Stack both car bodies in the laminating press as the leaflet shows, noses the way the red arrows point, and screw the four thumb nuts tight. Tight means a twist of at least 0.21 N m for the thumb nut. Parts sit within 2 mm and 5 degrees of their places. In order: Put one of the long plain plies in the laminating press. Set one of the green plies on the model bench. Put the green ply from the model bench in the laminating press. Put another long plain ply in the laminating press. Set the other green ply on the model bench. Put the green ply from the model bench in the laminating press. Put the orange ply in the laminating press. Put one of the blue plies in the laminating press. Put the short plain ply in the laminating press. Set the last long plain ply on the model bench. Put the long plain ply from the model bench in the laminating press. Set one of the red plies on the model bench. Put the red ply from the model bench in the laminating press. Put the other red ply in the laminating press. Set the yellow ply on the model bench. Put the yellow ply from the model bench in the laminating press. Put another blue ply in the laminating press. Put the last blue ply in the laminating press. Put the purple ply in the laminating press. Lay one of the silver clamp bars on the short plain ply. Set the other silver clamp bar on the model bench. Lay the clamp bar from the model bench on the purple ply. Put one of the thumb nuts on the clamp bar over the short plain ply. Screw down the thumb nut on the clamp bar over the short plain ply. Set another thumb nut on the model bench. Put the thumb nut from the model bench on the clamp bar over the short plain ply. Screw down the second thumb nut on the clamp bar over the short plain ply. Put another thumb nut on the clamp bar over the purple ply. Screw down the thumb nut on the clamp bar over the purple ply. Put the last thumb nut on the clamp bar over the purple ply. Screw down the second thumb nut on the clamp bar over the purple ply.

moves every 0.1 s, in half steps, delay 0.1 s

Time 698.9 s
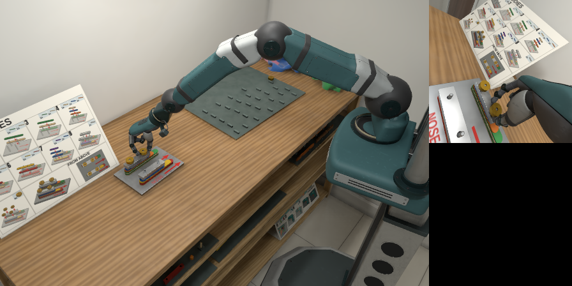C540 R446715495501600500402501520004t501533624i530559625m507545570e541607479

Rt512509499i494489496
Rt513508499i493490496
Rt513509498
Rt514510497i493489495
Rt514511497i493489495
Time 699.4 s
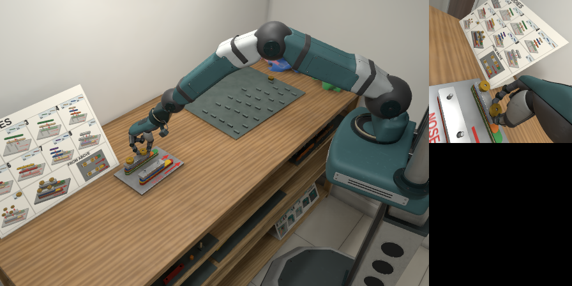C540 R446715495501600500402501520007t505531625i526560625m507545570e541607479

Rt513513496
Rt513513496i495488495
Rt513514496
Rt508499500i496501500
Rt507497500i497504500
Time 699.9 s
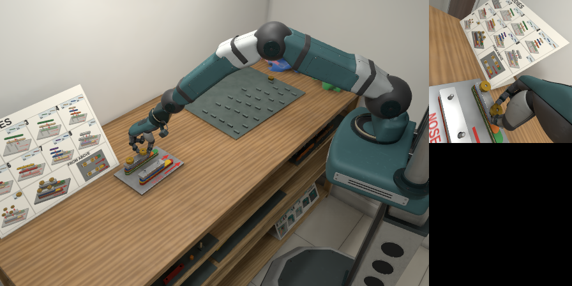C540 R446716494501600500402501520011t509528624i517563625m507545570e541607479

Rt506496500i498505500
Rt501497500i502503500
Rt493500500i508500500
Rt487504500i513497500
Rt485507500i513494500
